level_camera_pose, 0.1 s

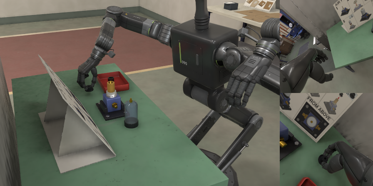R -247 601 1258, 0 100 0, -83 0 -56, 19, tips 15 29 124, 24 65 125, 6 63 125, -10 43 56, -22 42 51. L 297 410 768, 0 100 0, 82 0 57, 52, tips 15 -13 124, 21 -80 125, 4 -80 125, -12 -81 122, -28 -83 109. Base. Camera 652, 0 45 89, 100 0 0
R438650565500600500417500444019t500500500i500500500m500500500r500500500l500500500 L574602442500600500582500557052t500500500i500500500m500500500r500500500l500500500 B500500500

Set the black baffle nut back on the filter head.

R442639560500600500430500429004t502512497i499492498m500495498l501499501 Lt501500500r500501500
